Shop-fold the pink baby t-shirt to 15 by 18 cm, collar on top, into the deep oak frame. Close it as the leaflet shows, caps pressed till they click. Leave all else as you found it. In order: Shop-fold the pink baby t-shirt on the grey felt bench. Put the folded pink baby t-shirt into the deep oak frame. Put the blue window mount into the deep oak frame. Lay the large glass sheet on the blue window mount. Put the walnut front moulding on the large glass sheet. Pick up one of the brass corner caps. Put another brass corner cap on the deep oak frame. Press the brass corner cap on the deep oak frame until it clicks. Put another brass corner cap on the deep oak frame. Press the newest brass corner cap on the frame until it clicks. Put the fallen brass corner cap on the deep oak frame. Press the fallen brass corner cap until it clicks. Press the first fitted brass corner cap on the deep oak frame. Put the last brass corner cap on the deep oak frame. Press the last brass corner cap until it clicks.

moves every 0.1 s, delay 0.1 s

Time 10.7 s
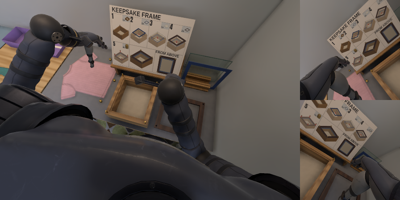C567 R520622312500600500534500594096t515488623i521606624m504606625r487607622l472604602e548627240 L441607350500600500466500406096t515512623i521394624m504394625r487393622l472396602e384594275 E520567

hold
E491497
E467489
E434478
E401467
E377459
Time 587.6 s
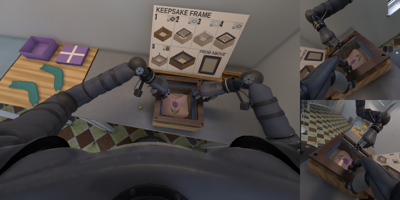C567 R565642311495600501401495514022t515527624i524564625m507565625r490543555l478542551e615606236 L512642317497600500401497514022t515472624i524436626m506435625r490457556l478458551e419606291 E500566

hold
L500500500500500500500
L500500500
hold
hold
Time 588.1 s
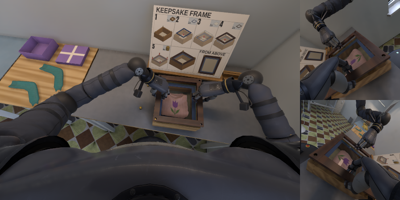C567 R565642311495600501401495513022t515527624i524564625m507565625r490543555l478542551e615606236 L512642317497600500401497513022t515472624i524436626m506435625r490457556l478458551e419606291 E500566

R499500499
L500501500
R499501500
R500502500 L500501500
R500502500 L500502500
R500502499 L500503499
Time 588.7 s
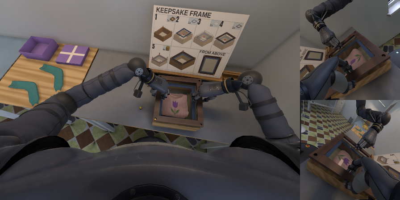C567 R565643311495600501401495513022t515527624i524564625m507564625r490543555l478542551e615607236 L512643317497600500401497513022t515472624i524436626m506435625r490457556l478458551e419606291 E500566

R499502500 L500502499
R499502500 L499502500
R500502500 L500502500
hold
R500501500 L500501500
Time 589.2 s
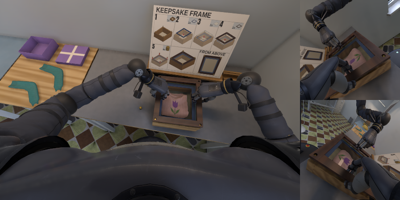C567 R565644311495600501401495513022t515527624i524564625m507565625r490543555l478542551e614607236 L512644317497600500401497513022t515472624i524436626m506435625r490457556l478458551e419606290 E500566

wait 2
Lt502475492i499512496m499511496
hold
Rt502521493
hold
R500500500 L500500499
R500501500 L500501499
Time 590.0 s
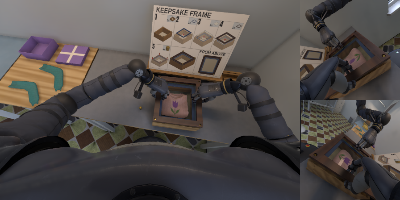C566 R565645311495600501401495513022t515527624i524564625m507565625r490543555l478542551e614607236 L512645317497600500401497513022t515472624i524436626m506435625r490457556l478458551e419607290 E500566

R500502499 L500502500
R500503499 L500503500
R500503500 L500503500
R499503500 L500503500
R499503500 L500504500
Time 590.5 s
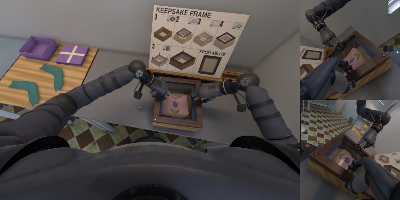C567 R565646311495600501401495513022t515527624i524564625m507565625r490543555l478542551e614607236 L512646317497600500401497513022t515472624i524436626m506435626r490457556l478458551e419607290 E500566

R500504500 L500504499
R500504499 L500504499
R500503499 L500503500
R500503500 L500503500
R499503500
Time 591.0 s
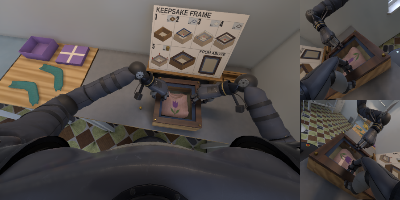C566 R565648311495600501401495513022t515527624i524564625m507565625r490543555l478542551e614608235 L512648317498600500401498513022t514473625i524436625m506435625r490457556l478458551e419608289 E500566

L499504500
R500502500
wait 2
R500501501t501511497i499495499m499495498 L499503500t501487497i499506499m500505499
R500500501t501500500i500499500m500499500 L499501500t500501500i500501500m500501500
Rt500499500i500502500m500501500 Lt500501500i500498500m500499500
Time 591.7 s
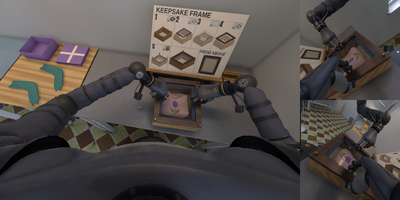C566 R565649311495600501401495513022t515527624i524564625m507564625r490543555l478542551e614608236 L512648317498600501401498513022t514473625i524436625m506436625r490457556l478458551e419608289 E500566

Rt500497500i500503500m500503500 L500501500t500502500i500497500m500497500
Rt500497500i500504500m500504500 Lt500503500i500496500m500496500
Rt500496500i500505500m500506500r500499502l500499501 Lt500505500i500493500m500492500r500501502l500501501
Ri500506500m500506500r500496503l500500503 L500500500i500492500m500492500r500502504l500500503
R500499500i500505500m500504500r500499505l500499504 L500499500t501502500i499493500m500493500r500501503l500501504
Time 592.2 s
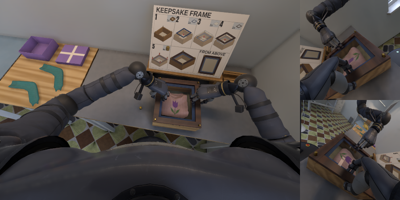C566 R565648311495600501401495513031t515523624i524569625m507569625r490543556l478542551e614608236 L512648317498600500401498513031t514477625i524432625m506432625r490457557l478459551e419608289 E500566

R500498500i500502500m500501500r500499504 L500498500i499495500m501496500r500501507
R500496500r500500507l501498505 L500497500t501499500i500499500m501500500l501502505
R500493499r500499505l501498503e499501501 L500494500i500502500m500502500l501502503
R500491499r500500504l501499503 L499491500r500500502l501501503
R499489500 L499488500m500502500
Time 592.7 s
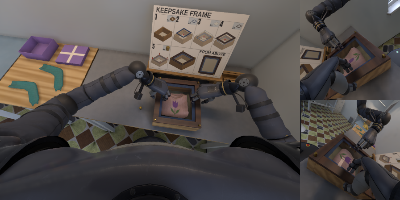C566 R565647311495600501401495513037t515521624i524573625m507572625r490540564l479539558e614608236 L512646317497600500401497513038t515479625i524426625m507426625r490459565l478461558e419607289 E500566

R499487500l500500501 L500487500l500500502
R500486500l500500501 L500486500l500500501
R500487500 L500487500
R500489500 L500489500
R500492500 L500492500
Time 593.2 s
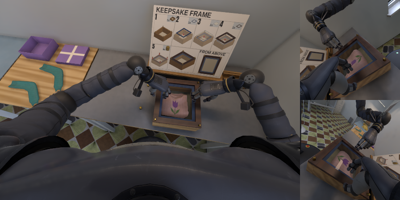C566 R565640311495600501401495513037t515521624i524573625m507572625r490540566l479539559e615606237 L512640317497600501401497513036t515479625i524427625m507428625r490459566l478461560e419605292 E500566

L500496500
hold
R500500500
L500500500
Lt500497500i500503500m500503500
L496500499t500494499i500502500m500502500
L492500498t500497500i500503500m500502500
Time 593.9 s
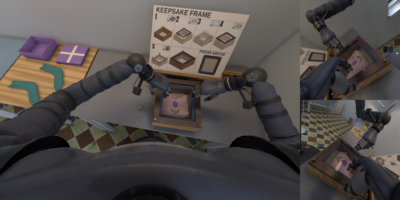C566 R565638311495600501401495513037t515521624i524573625m507572625r490540566l479539560e616606237 L512637317497600500401497513035t515478625i524428625m507428625r490459566l478461560e419604292 E500566

L487501498t500494499m500502500
L484501497500500499500t500501500m500501500
L481502497
L480503496500501499500
L481507495
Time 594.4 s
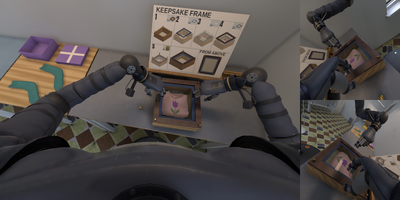C566 R565638311495600501401495513037t515521624i524573625m507572625r490540566l479539560e616606237 L505638316498600501401498513028t515474624i523431625m506431625r490459566l478461560e412604289 E500566

L483510495
L485513496
L487515496
L488514496
L486512497499500500500
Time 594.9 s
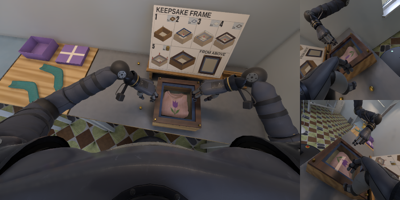C566 R565638311495600501401495513037t515521624i524573625m507572625r490540566l479539560e616606237 L496644313499600501401499514029t515475624i523431625m506431625r490459566l478461560e404604283 E500566

L485511496
L485512496500500499500
L487515496
L490517496
L493519496
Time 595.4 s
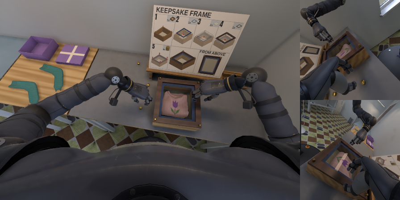C566 R565638311495600501401495513037t515521624i524573625m507572625r490540566l479539560e616606237 L489651311500600500401500514029t515475624i523431625m506431625r490459566l478461560e398604277 E500566

L495520498
L497518499
L499514499
L500510500
L500507500
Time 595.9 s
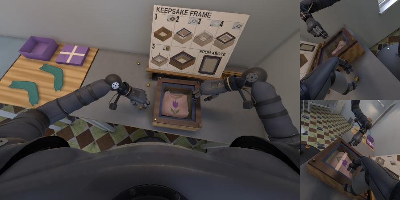C566 R565638311495600501401495513037t515521624i524573625m507572625r490540566l479539560e616606237 L486660310500600500401500514029t515475624i523431625m506431625r490459566l478461560e398606273 E500566

hold
hold
hold
L500503500t500498500i500501500m500501500
L500507500t500493499i500503500m500503499r500500499l500500499
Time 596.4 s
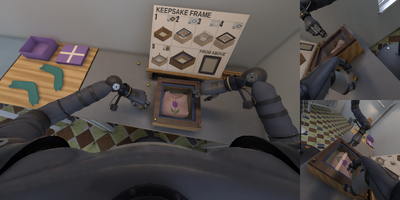C566 R565638311495600501401495513037t515521624i524573625m507572625r490540566l479539560e616606237 L487662310500600500401500514029t515475624i523431625m506431625r490459566l478461560e398606273 E500566

L500508500t500498500i500501500m500501500r500501500l501500500
L500507500t500494499i500503499m500504499r500500499l501500499
L500507500t500503500i501500500m500500501r500500501l500500501
L500508500i500499500
L500508500i500499501
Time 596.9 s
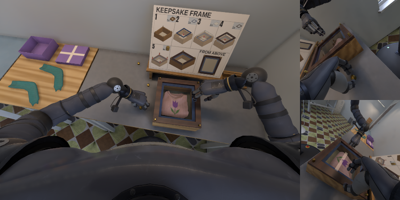C566 R565638311495600501401495513037t515521624i524573625m507572625r490540566l479539560e616606237 L486666310500600500401500514022t515471624i524434625m506434625r490460566l479461559e399607272 E500566

L500507500m500499500
L500504500
hold
hold
Lt500496501i500506500m500505500
hold
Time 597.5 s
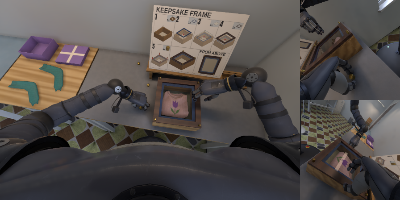C566 R565638311495600501401495513037t515521624i524573625m507572625r490540566l479539560e616606237 L486669310500600500401500514026t515474624i524433626m506433625r490460566l478461560e400608272 E500566

Li500507500m500506500
Lt500495500i500507500m500506500
Lt500494500i500506500m500506500
Lt500494500i500507500m500506500
Lt500498499m500502499
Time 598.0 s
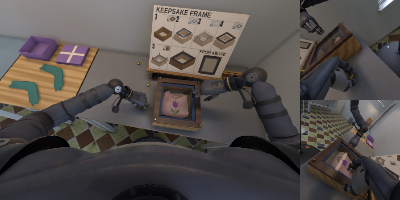C566 R565638311495600501401495513037t515521624i524573625m507572625r490540566l479539560e616606237 L486669310500600500401500514011t515468625i524443626m507441626r490460566l478461560e400608272 E500566

Lt500493497i499504498m500503498r500500499l501500499
Lt501487496i498506497m499505497r500500497l501500497
Lt502483495i498506497m499507497
Li498507497r500500497l501500497
Li498508497r500500497l501500497
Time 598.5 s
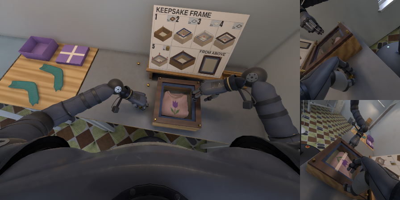C566 R565638311495600501401495513037t515521624i524573625m507572625r490540566l479539560e616606237 L486669310500600500401500514007t515466624i524444626m506442625r490460564l479461557e400608272 E500566

Lr500500497
Lr500500497l500500498
Lm500507497r500500497l500500498
hold
Lr500499497l500499498
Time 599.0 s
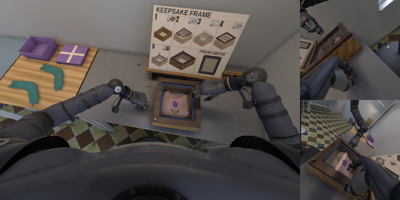C566 R565638311495600501401495513037t515521624i524573625m507572625r490540566l479539560e616606237 L486669310500600500401500514007t515466624i524444626m506443625r491460559l479461554e400608272 E500566

hold
hold
L500497500r499499499l500499499
L500493500
L500491500
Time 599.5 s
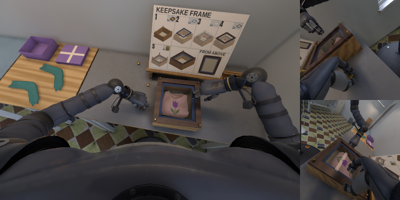C566 R565638311495600501401495513037t515521624i524573625m507572625r490540566l479539560e616606237 L487668310500600500401500514007t515466624i524444626m506443625r490459557l479459552e399608272 E500566

L500491500i498509497r500498499l500499499
L500491500
L500492500
L500495500
hold
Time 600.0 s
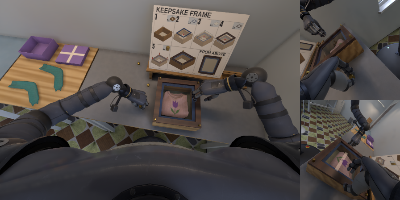C566 R565638311495600501401495513037t515521624i524573625m507572625r490540566l479539560e616606237 L487663310500600500401500514007t515466624i524444626m506443625r490457556l478458550e398607273 E500566

hold
hold
L500497500
L500493499
L500489499
L501486498
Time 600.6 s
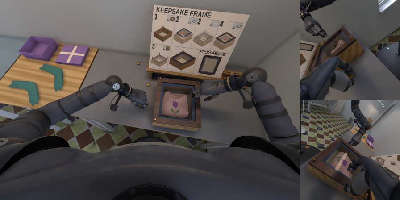C566 R565638311495600501401495513037t515521624i524573625m507572625r490540566l479539560e616606237 L487661310500600500401500514007t515466624i524444626m506443625r490457556l478458550e398606273 E500566

L501483497
L502482497
L503482496
L505484494
L507486491
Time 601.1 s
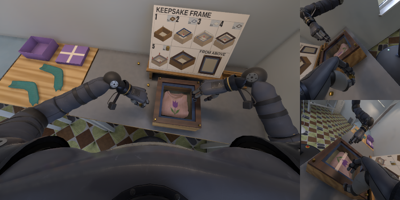C566 R565638311495600501401495513037t515521624i524573625m507572625r490540566l479539560e616606237 L488652308500600500401500514007t515466624i524444626m506443625r490457556l478458550e397604274 E500566

L508487490
L509490489
L510492489
L510493489
L509494489
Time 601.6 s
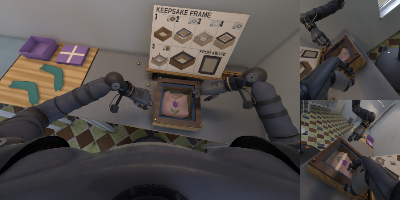C566 R565638311495600501401495513037t515521624i524573625m507572625r490540566l479539560e616606237 L492646303500600500401500514007t515466624i524444626m506443625r490457556l478458550e398605275 E500566

L508492490
L507488491
L507487491
L508489490
L510492489
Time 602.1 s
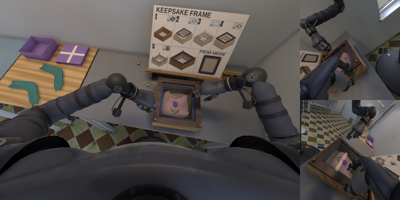C566 R565638311495600501401495513037t515521624i524573625m507572625r490540566l479539560e616606237 L497641298500600500401500514007t515466624i524444626m506443625r490457556l478458550e400606276 E500566

L511493488
L512495486
L512498486
L512500486
L512502486
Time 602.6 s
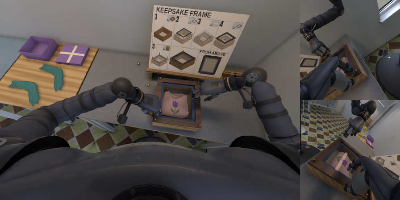C566 R565638311495600501401495513037t515521624i524573625m507572625r490540566l479539560e616606237 L503639291500600500401500514007t515466624i524444626m506443625r490457556l478458550e405609277 E500566

L510504489
L507504492
L504504495
L502504498
L501503499
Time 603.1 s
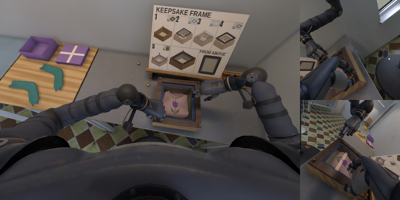C566 R565638311495600501401495513037t515521624i524573625m507572625r490540566l479539560e616606237 L507641286500600500401500514007t515466624i524444626m506443625r490457556l478458550e408612276 E500566

hold
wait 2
L500500501
L500500502
L500500502t503486495i498509496
L501500501
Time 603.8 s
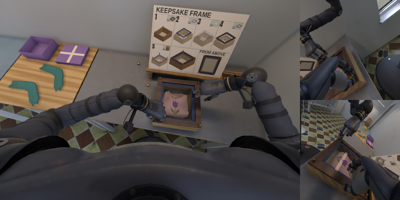C566 R565638311495600501401495513037t515521624i524573625m507572625r490540566l479539560e616606237 L507641286500600500401500514007t515466624i524444626m506443625r490457556l478458550e409612276 E500566

hold
L500500500
hold
hold
L500501500
L500502500
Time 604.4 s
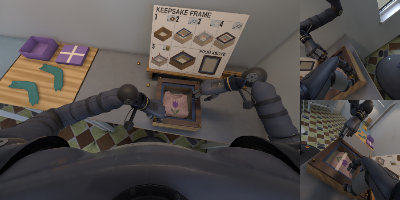C566 R565638311495600501401495513037t515521624i524573625m507572625r490540566l479539560e616606237 L507641287500600500401500514007t515466624i524445625m506443625r490457556l478458550e409612276 E500566

L500502500
L500503500
L500504500
L499505500
L499505499
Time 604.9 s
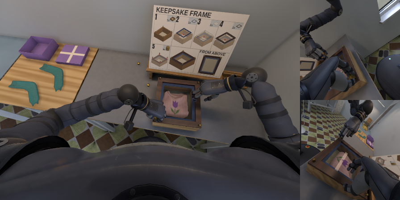C566 R565638311495600501401495513037t515521624i524573625m507572625r490540566l479539560e616606237 L507642287500600500401500514007t515466624i523445625m506443625r490457556l478458550e409612276 E500566

L499505499
hold
L499505500
hold
hold
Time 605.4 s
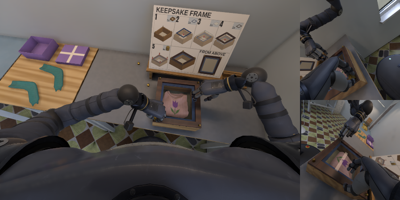C566 R565638311495600501401495513037t515521624i524573625m507572625r490540566l479539560e616606237 L507642287500600500401500514007t515467624i523446625m506443625r490457556l478458550e409612276 E500566

L499503499
L499502499
L499500499
L499499499
R500499500 L499498499
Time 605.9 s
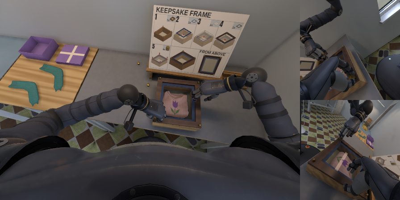C566 R565638311495600501401495513037t515521624i524573625m507572625r490540566l479539560e616606237 L507642287500600500401500514007t515467624i523446625m506443625r490457556l478458550e409612276 E500566

L500497500
hold
L500499500
hold
hold
L500500499501500500500
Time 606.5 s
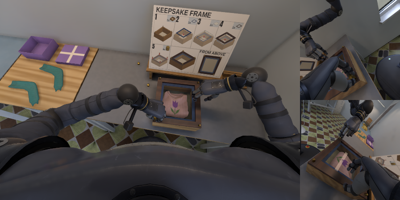C566 R565638311495600501401495513037t515521624i524573625m507572625r490540566l479539560e616606237 L507641287500600500401500514007t515467624i524445625m506443625r490457556l478458550e409612276 E500566

L500500499503500499500
L500500498504500499500
L500500498503500499500
L500500499503500499500
L500500499503500499500
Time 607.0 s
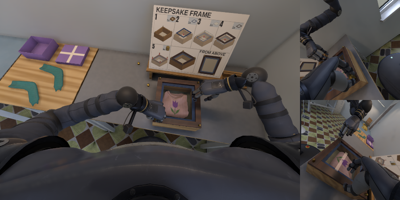C566 R565638311495600501401495513037t515521624i524573625m507572625r490540566l479539560e616606237 L507641286501600505401501514007t515467624i524445625m506443625r490457556l478458550e408612275 E500566

L500501499502500500500
hold
L500502500
hold
L500502500
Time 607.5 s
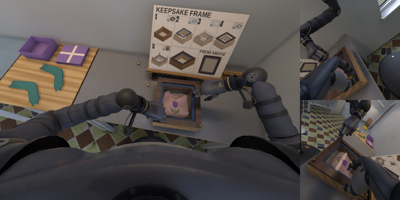C566 R565638311495600501401495513037t515521624i524573625m507572625r490540566l479539560e616606237 L507642286501600507401500514007t515467624i524445625m506443625r490457556l478458550e408612274 E500566

hold
L499502500
hold
L500501500
hold
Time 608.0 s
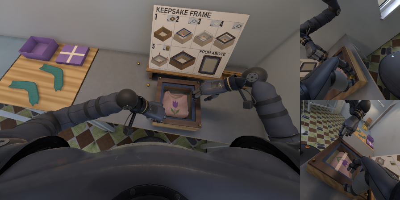C566 R565638311495600501401495513037t515521624i524573625m507572625r490540566l479539560e616606237 L507642286502600507401500514007t515467624i524445625m506443625r490457556l478458550e407612274 E500566

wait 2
L500501500
hold
L500502499
L500502499
L500503500
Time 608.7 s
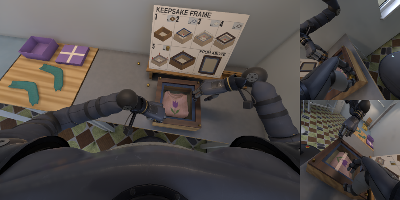C566 R565638311495600501401495513037t515521624i524573625m507572625r490540566l479539560e616606237 L507643286502600507401501514007t515467624i524445625m506443625r490457556l478458550e408613273 E500566

hold
L499502500
L499502500
Lt502485495i499507497
hold
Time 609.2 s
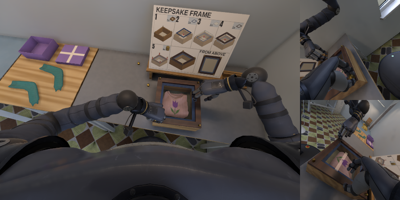C566 R565638311495600501401495513037t515521624i524573625m507572625r490540566l479539560e616606237 L507644286502600507401501514007t515467624i524445625m506443625r490457556l478458550e407613273 E500566

L500500500
hold
hold
L500501500
hold
L500502500
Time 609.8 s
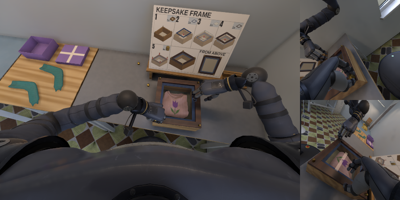C566 R565638311495600501401495513037t515521624i524573625m507572625r490540566l479539560e616606237 L507645286502600507401501514007t515466624i524445625m506443625r490457556l478458550e407613273 E500566

hold
L500502500
hold
hold
L500503500
hold
L500504500
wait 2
Lt502481494i497508498m500507497l500500501
Lt504472489i496513495m499512494r500500501
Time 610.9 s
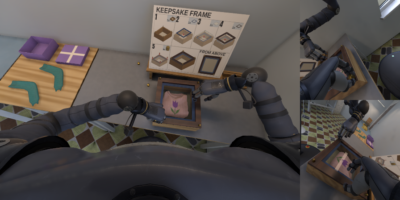C566 R565638311495600501401495513037t515521624i524573625m507572625r490540566l479539560e616606237 L507645286502600507401501514007t515467624i524446625m506444625r490457556l478458550e407613273 E500566

Lt504469487i496514494m499513493
Lm499514493
L500505501t505469486r500500499
hold
hold
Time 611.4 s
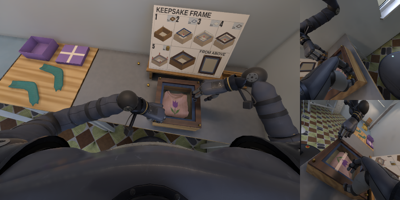C566 R565638311495600501401495513037t515521624i524573625m507572625r490540566l479539560e616606238 L508645286502600507401501514006t514466624i522446625m505444625r490457557l478458551e407613273 E500566

hold
L500506501
L500507501
hold
L499507501
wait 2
L499508501
L499509501
hold
L499510501
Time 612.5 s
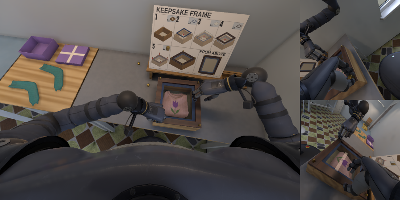C566 R565638311495600501401495513037t515521624i524573625m507572625r490540566l479539560e616606238 L508645286503600507401502514006t514466624i522446625m505445625r490457556l478458551e407613273 E500566

hold
L499510501
hold
hold
L499511501
hold
L499512501
L499513501
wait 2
L498512501
L498510501
L499508501
L499506501
